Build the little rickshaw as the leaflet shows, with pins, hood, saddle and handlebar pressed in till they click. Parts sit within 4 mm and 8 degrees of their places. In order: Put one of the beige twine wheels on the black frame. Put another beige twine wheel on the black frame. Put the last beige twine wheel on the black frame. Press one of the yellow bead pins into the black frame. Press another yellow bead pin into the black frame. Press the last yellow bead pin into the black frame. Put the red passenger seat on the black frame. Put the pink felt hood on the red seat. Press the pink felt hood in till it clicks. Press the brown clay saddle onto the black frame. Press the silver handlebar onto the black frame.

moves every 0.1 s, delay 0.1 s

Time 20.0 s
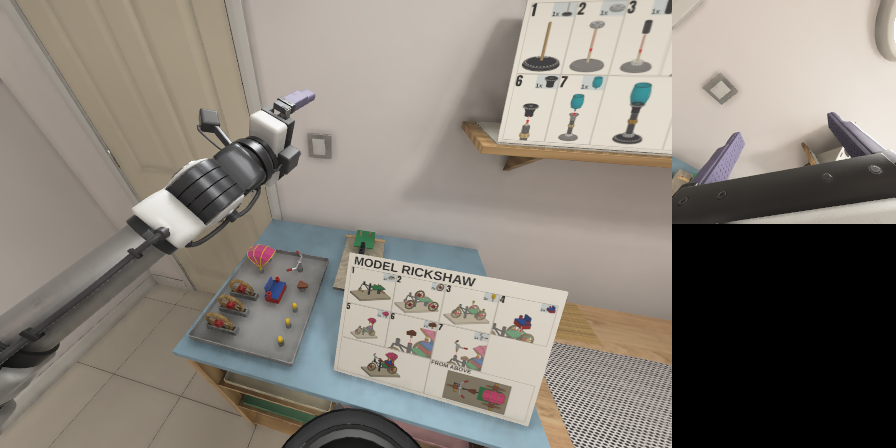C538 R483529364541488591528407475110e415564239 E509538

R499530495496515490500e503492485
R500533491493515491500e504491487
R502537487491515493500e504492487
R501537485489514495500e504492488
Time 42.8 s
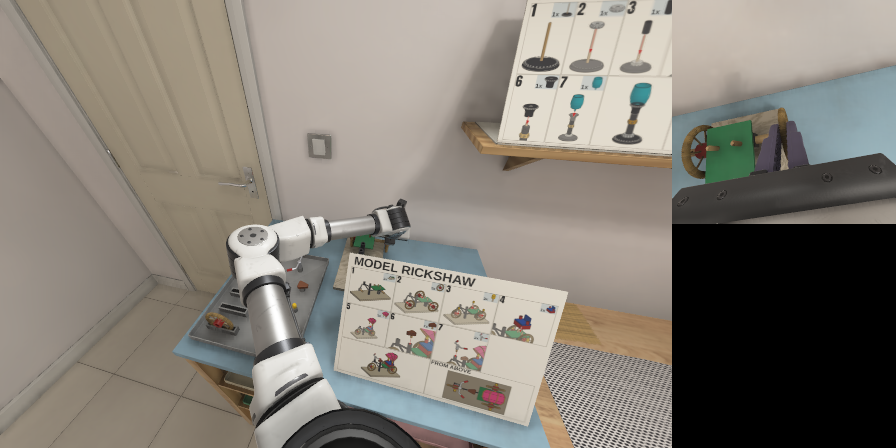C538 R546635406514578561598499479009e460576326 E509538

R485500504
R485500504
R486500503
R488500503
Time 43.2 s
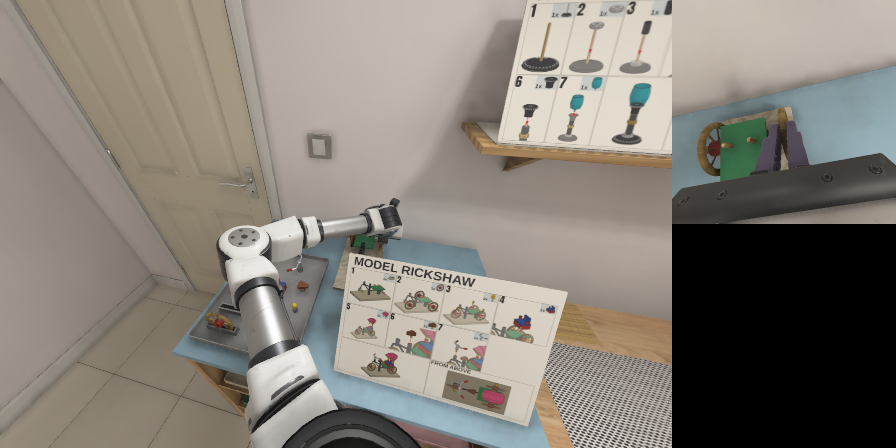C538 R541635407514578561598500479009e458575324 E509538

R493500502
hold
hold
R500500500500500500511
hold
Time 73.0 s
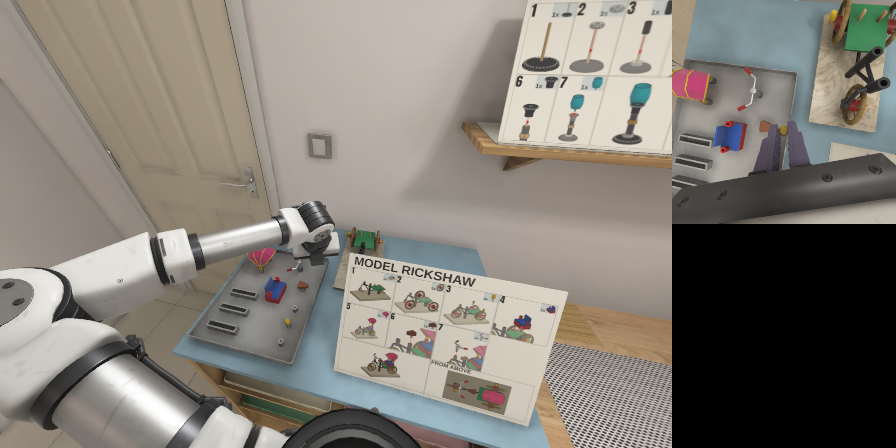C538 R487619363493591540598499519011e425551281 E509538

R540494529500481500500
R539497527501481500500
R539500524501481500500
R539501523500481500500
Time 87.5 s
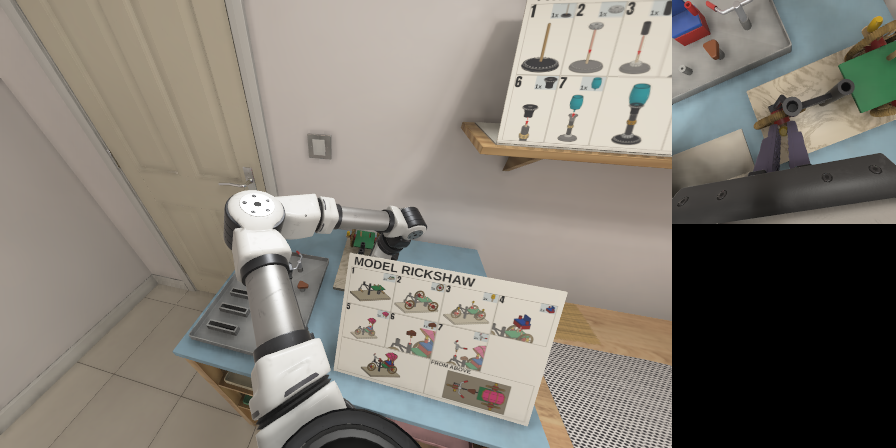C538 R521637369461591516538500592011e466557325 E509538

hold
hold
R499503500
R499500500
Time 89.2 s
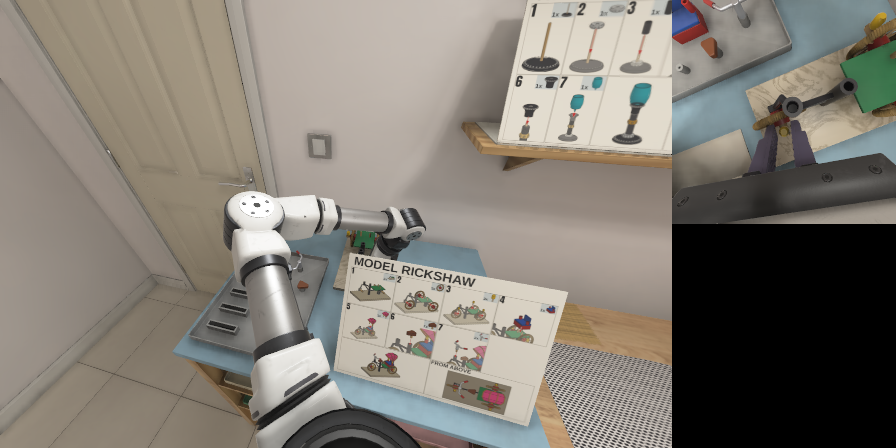C538 R521638369462591516538500592019e465558325 E509538

R509471495500499501540
R507461493499498501540
R495459494499497502540
R479464496499496503540
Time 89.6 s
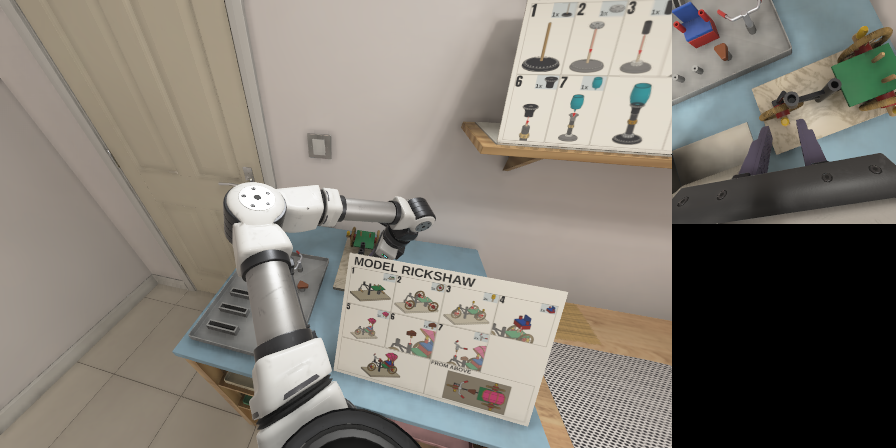C538 R524627367461591515537500593040e467552324 E509538

R462476499498495503530
R452487503498495503500
R447496505499496503500
R447502505500496503500e472500481
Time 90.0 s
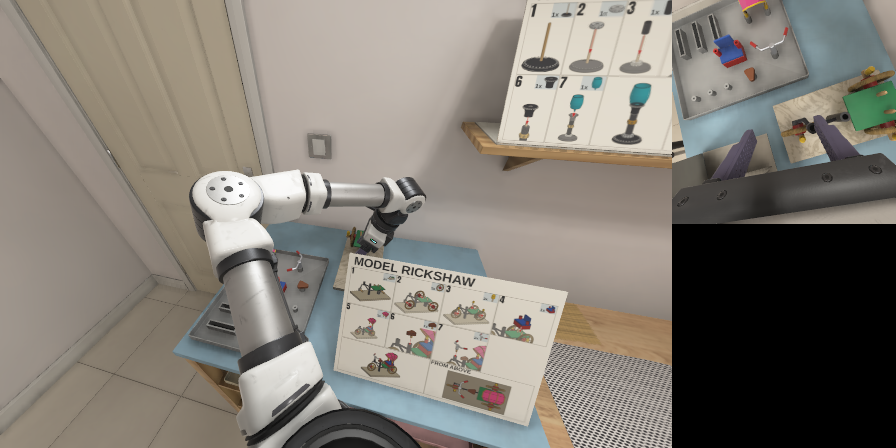C538 R511616366456589511531504595083e460545317 E509538

R447507502501497503500e471502479
R447510498501497503500e471502477
R448511492502497503500e467510475
R450513487502498502500e464517473
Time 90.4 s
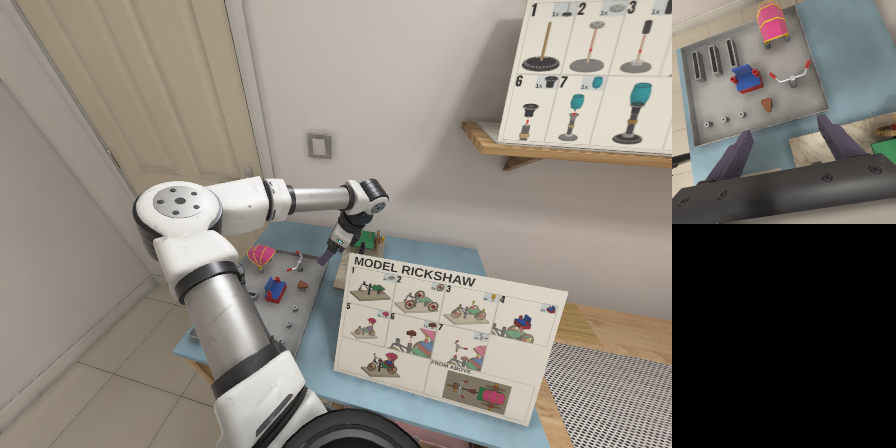C538 R489618367453588509526504596085e448545308 E509538

R453516482502498502500e466514470
R455518480502498502500
R458521481502498502500
R462523485
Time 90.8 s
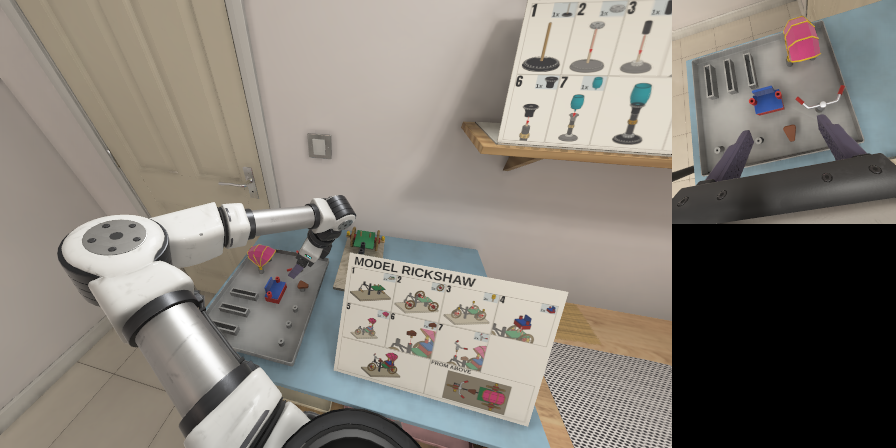C538 R469625360450586511523502597085e434550296 E509538

R473521491501499501500
R484516496
R494508499
R498503500
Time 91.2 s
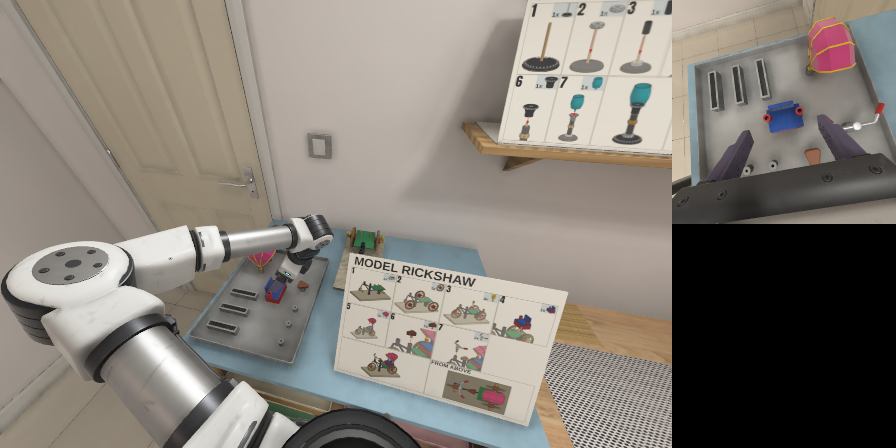C538 R457633355449585511522500598085e428553289 E509538

hold
R500500500
R500501500
R496506501
R492513502
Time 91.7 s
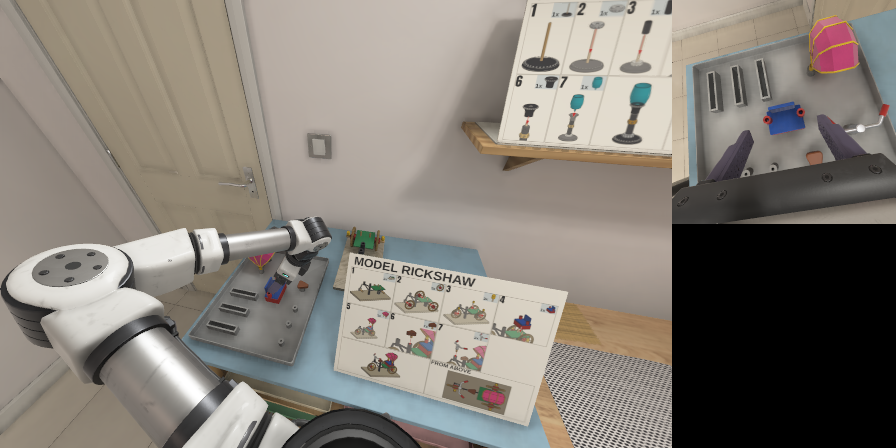C538 R456634356448585511522500598085e428554288 E509538

R487520503
R484524503
R486522503
R491515502
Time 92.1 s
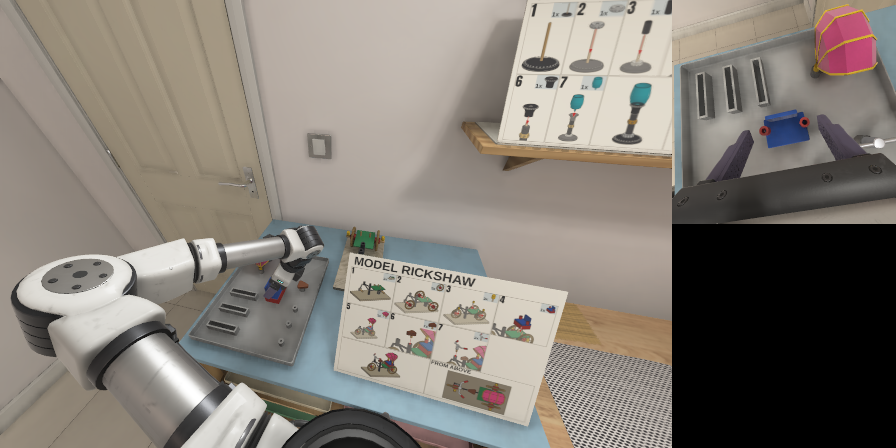C538 R451643356448585511522501598085e426558288 E509538

R496507501500500500500
hold
R500500500
R500500500500500500460
R500500500500500500460
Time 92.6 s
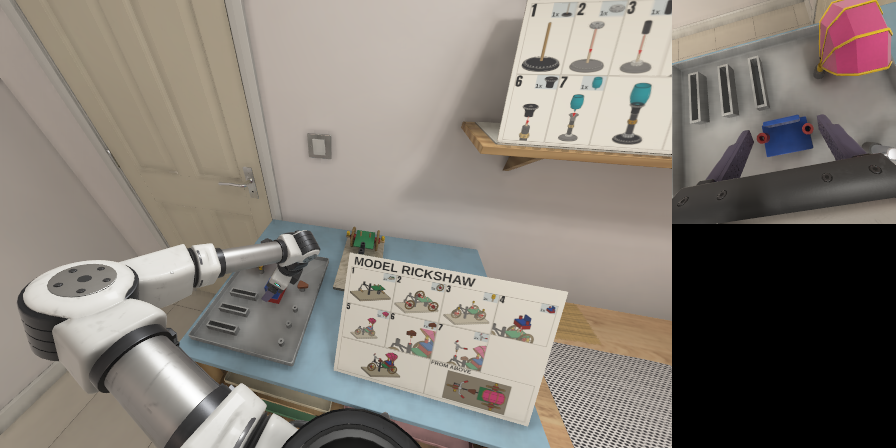C538 R449645357449585511522501598085e426560288 E509538

R500500500500500500460
R500500500500500500460
R500500500500500500490
R500500500500500500490
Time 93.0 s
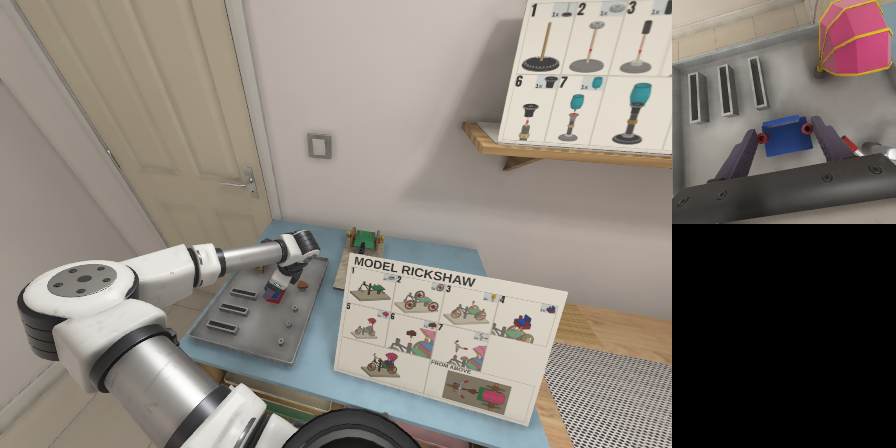C538 R449646357449585511522501598070e426560288 E509538

R500500500500500500490
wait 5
R501491500
R502482501500501500500
R507471504500507500500
R514464508500513500500
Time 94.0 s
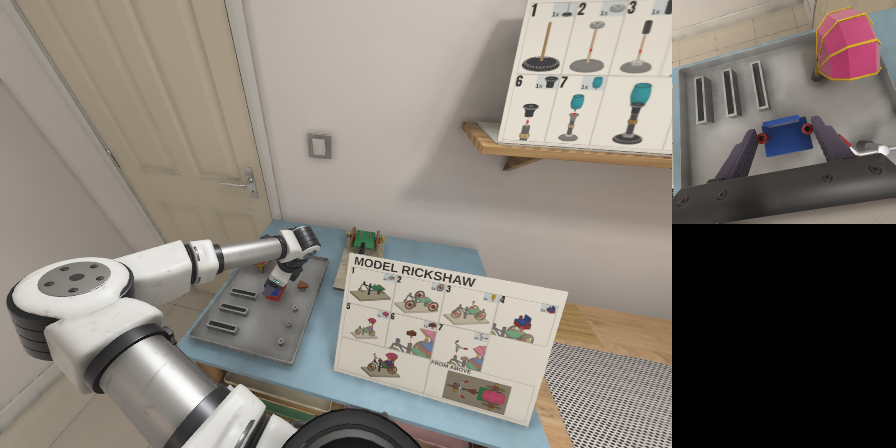C538 R450641357449585512523501597070e426558287 E509538

R521464512500517500500e503485496
R526469514500519501500e500500500
R529474516500520501500e501503504
R531477518500520500500
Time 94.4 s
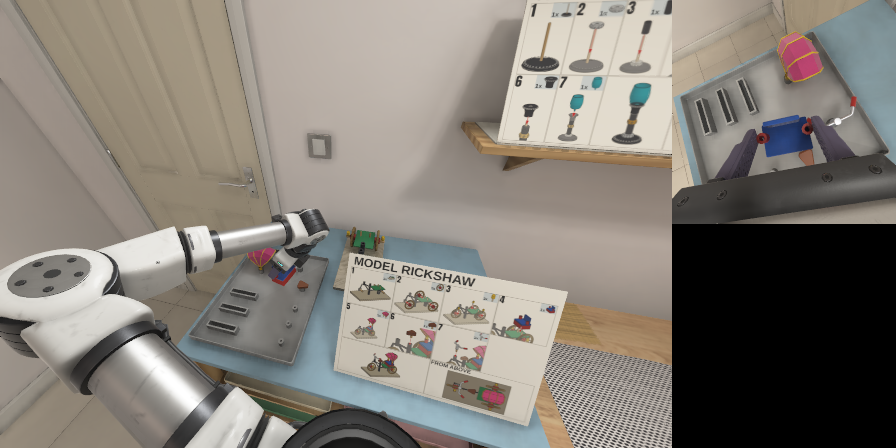C538 R459627362453585524547501588070e427553286 E509538

R533479519500519500500
R535481519500520500500
R535484519500520500500
R536486519500520500500
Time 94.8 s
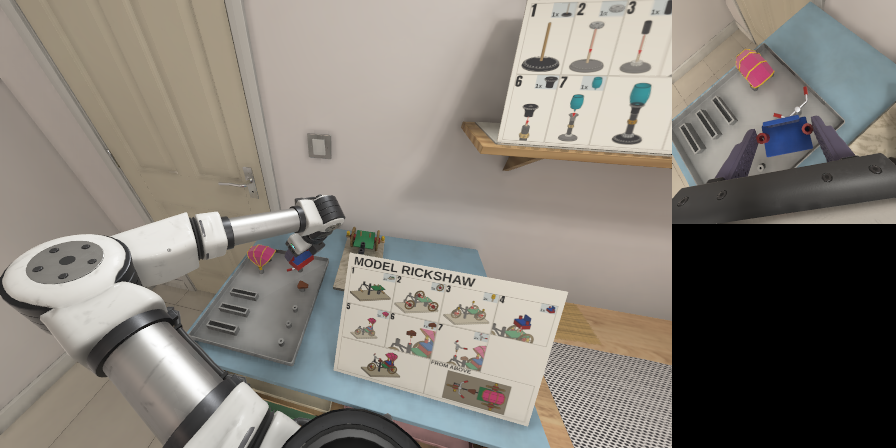C538 R473618370462585536570501572070e429551290 E509538

R537487520500520500500
R537488520501520500500
R537490521501520499500
R537492521500520499500
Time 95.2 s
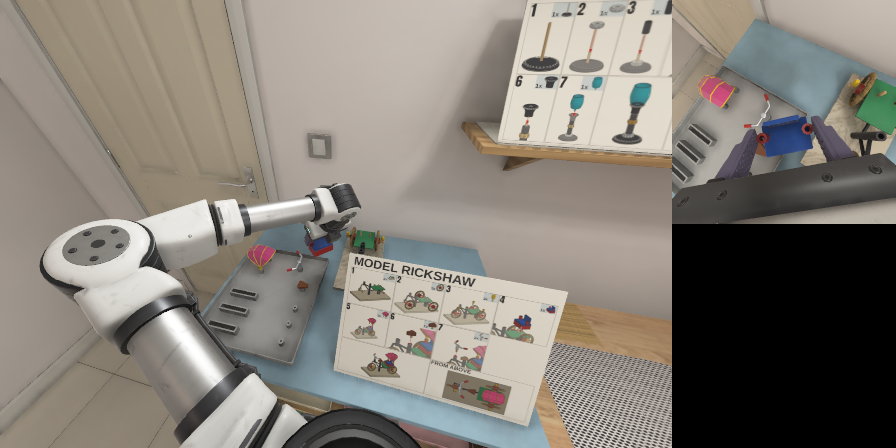C538 R488613379473585546587501549070e434550296 E509538

R538494521500519500500
R539496521500520500500
R538499522501520500500
R537501522501520500500
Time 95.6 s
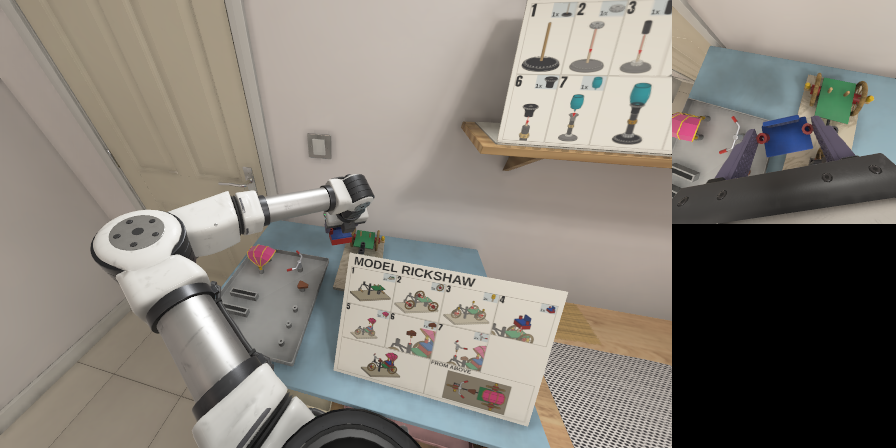C538 R503611388488585551598501522070e439552303 E509538

R536505523500520500500
R535509523500520500500
R531515523500519499500
R527519523501517500500
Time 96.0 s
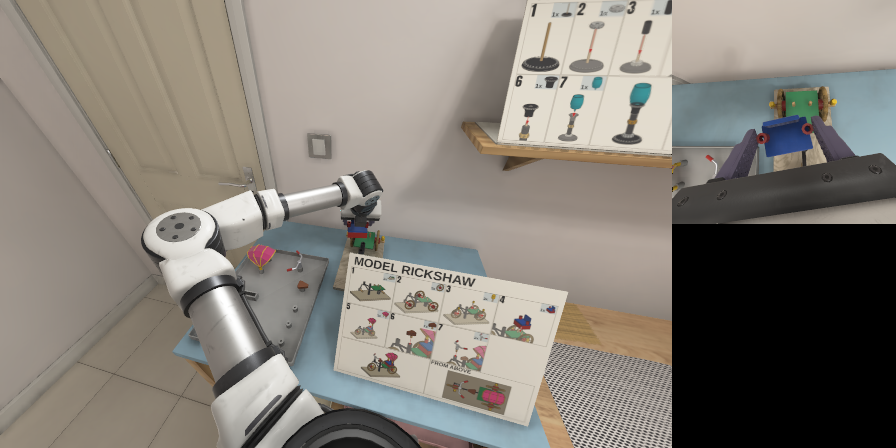C538 R518614398503585552600501493070e445557311 E509538

R518520518501512500500
R510517512500507500500
R503510506
R500504502
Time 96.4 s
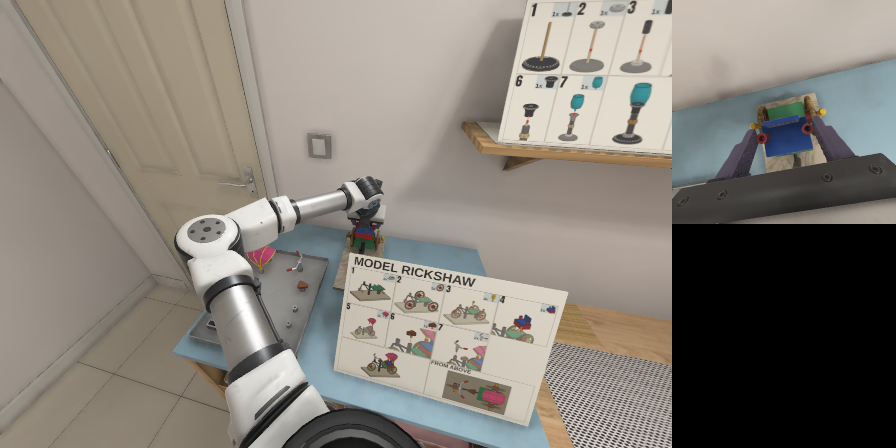C538 R525621405511585551598501478070e450564317 E509538

hold
hold
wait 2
R501499505501500500500
R503500510501500499500
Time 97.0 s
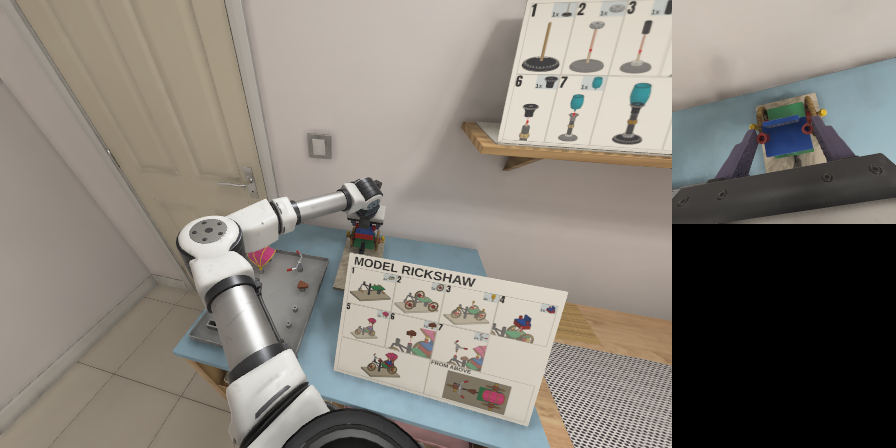C538 R525622405511585551598500478070e450565317 E509538

R505502514
R505504515501500499500
R503505511
R501507504
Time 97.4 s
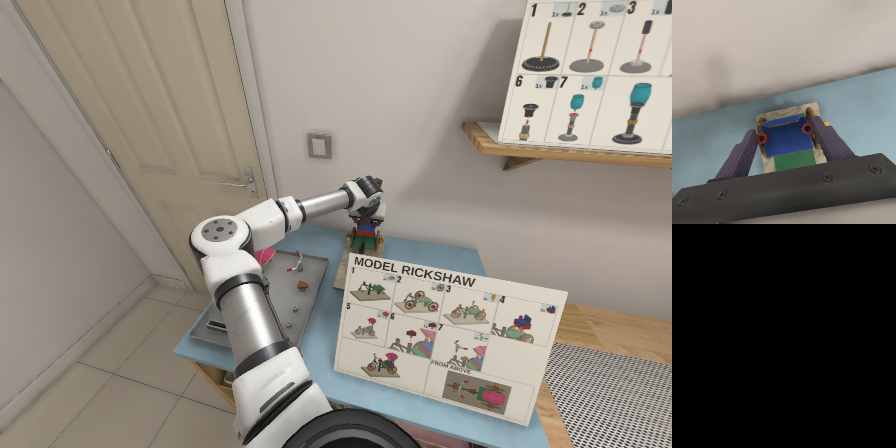C538 R527623410512584552598499478070e453566320 E509538

R499509501
R499511500
R500511500
R500510500
